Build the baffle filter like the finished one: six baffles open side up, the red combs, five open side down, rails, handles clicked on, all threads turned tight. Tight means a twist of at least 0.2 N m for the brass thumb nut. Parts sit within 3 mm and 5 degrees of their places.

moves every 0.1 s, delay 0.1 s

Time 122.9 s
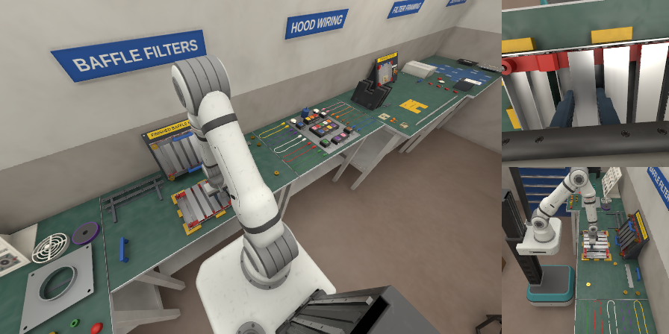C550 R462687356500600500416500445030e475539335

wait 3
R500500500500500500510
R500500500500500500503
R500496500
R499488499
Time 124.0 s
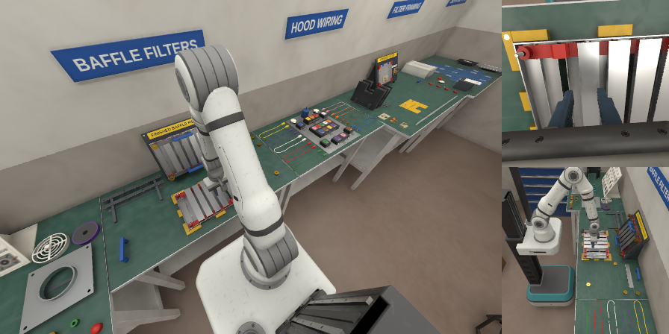C550 R463677360500600501420500440033e480534330

R511495541500481500508
R512501543500481500500
R511500543500481500500
R511500542500480500500
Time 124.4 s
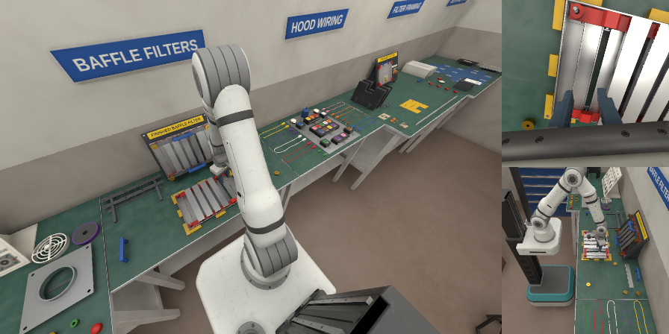C550 R468675377499600500439500420038e486534334

R511500542500480500500
R511501542500480500500
R511500542501481500500
R511500542501481500500
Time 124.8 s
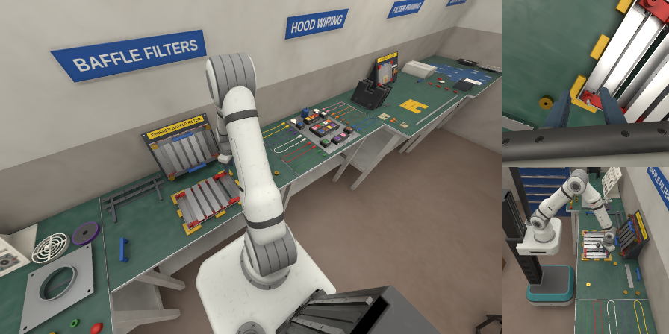C550 R472675395500600500465499406041e489540343

R511500542501480500500
R511501542500480500500
R511500543500481500500
R511500543501481500500
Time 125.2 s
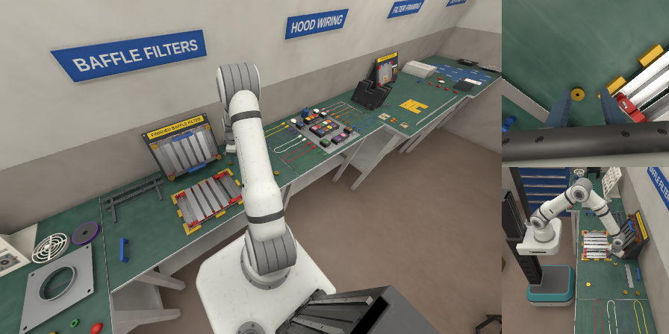C550 R477675413500600499493499400041e493547351

R511500542501480500500
R511500542500480500500
R511500542500481500500
R511500542501481500500
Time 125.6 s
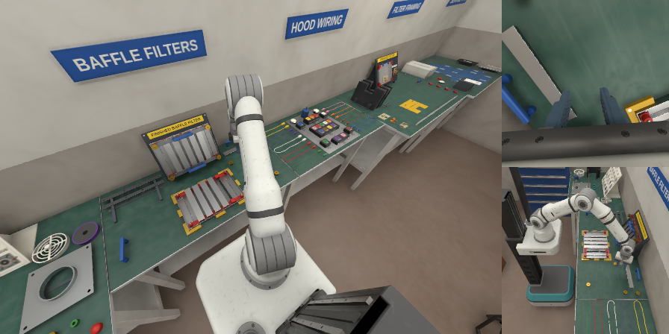C550 R481675428500600499519499402041e495556359

R511501542501481500500
R511504542501481501500
R510509537501483501500
R507514525500488500500
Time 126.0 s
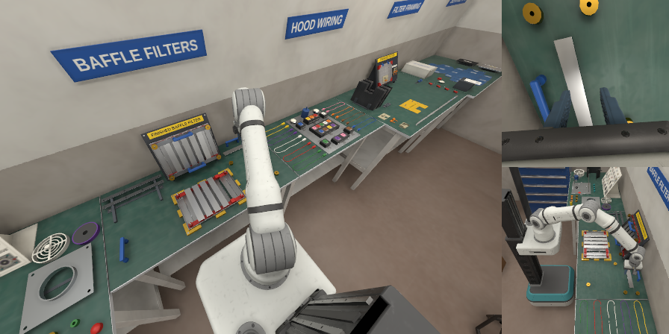C550 R487676448500600500548500412041e498569368

R503514513500493500500
R501508505
hold
hold
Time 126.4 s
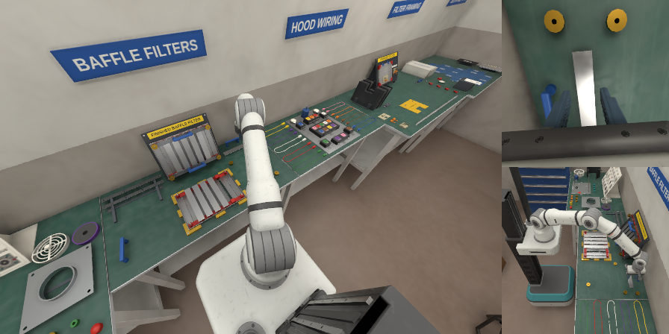C550 R488680453500600499556500417041e499579372

R500500500
R500502500
R498507499
R497513498
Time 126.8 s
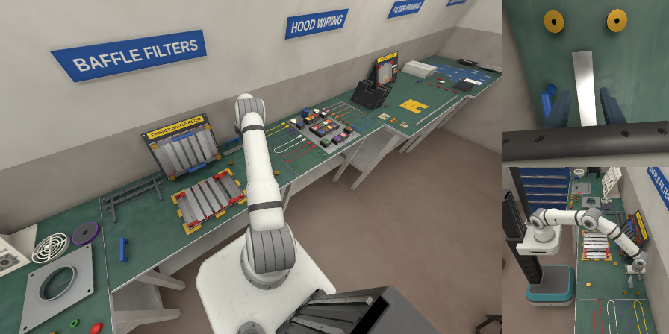C550 R488681454500600500555500417041e499579372

R497520498
R498521499
R499518499
R500511500
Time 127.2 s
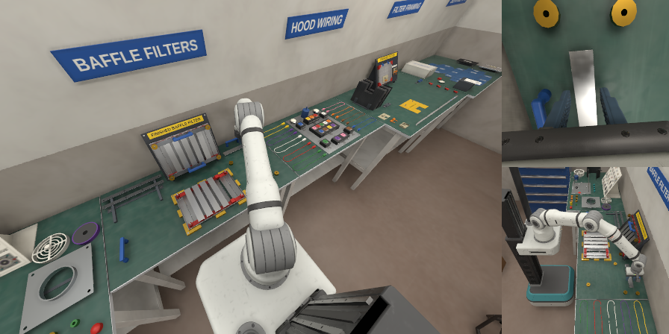C550 R487689453500600499555500417041e498583373

hold
hold
R500499500500500500484
hold
hold
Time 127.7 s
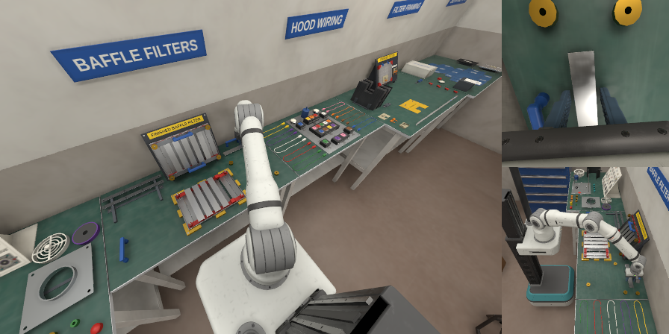C550 R487691453500600500555500417041e498585374

hold
R500500499
hold
hold
